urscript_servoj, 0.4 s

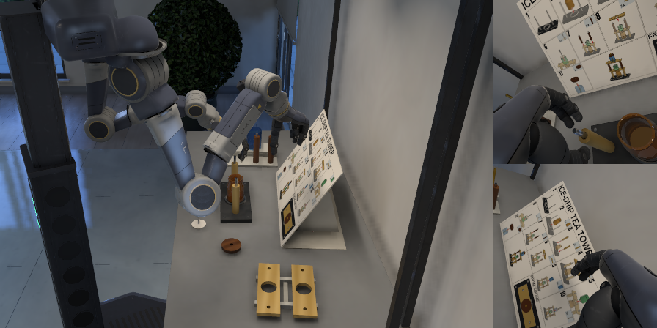R joints 50 30 -48 114 30 -94 0, 470 -218 312, 0 0 -100, 96 27 0, 77, tips 15 1 125, 24 92 126, 6 92 126, -10 40 66, -21 39 60. L joints -24 1 -2 98 -15 -63 24, 450 60 137, 3 -1 -100, -100 8 -3, 34, tips 14 -23 124, 24 -73 125, 6 -72 125, -10 -41 60, -22 -40 54. Torso joints 673. Base. Camera -195 -1211 939, 41 76 -50, 88 -47 2
servoj([0.8722, 0.5322, -0.8400, 1.9960, 0.5306, -1.6469, -0.0066]) # right
rq_move(52) # right
set_thumb([0.015, 0.001, 0.125]) # right
set_index([0.024, 0.092, 0.126]) # right
set_middle([0.006, 0.092, 0.126]) # right
set_ring([-0.010, 0.040, 0.066]) # right
set_little([-0.021, 0.039, 0.060]) # right
servoj([-0.4273, 0.0207, -0.0325, 1.7115, -0.2565, -1.1015, 0.4240]) # left
rq_move(165) # left
set_thumb([0.014, -0.023, 0.124]) # left
set_index([0.024, -0.073, 0.125]) # left
set_middle([0.006, -0.072, 0.125]) # left
set_ring([-0.010, -0.041, 0.060]) # left
set_little([-0.022, -0.040, 0.054]) # left
set_torso([0.673])
set_base([0.000, 0.000, 0.0000])

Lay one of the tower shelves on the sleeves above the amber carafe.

rq_move(53) # right
set_thumb([0.015, 0.001, 0.124]) # right
set_middle([0.006, 0.093, 0.126]) # right
set_ring([-0.010, 0.040, 0.065]) # right
servoj([-0.4257, 0.0874, -0.0375, 1.8516, -0.2362, -1.3044, 0.3732]) # left
rq_move(162) # left
set_thumb([0.015, -0.022, 0.124]) # left
set_index([0.024, -0.072, 0.125]) # left
set_ring([-0.010, -0.041, 0.064]) # left
set_little([-0.022, -0.040, 0.058]) # left
set_base([0.000, 0.000, -0.0001])
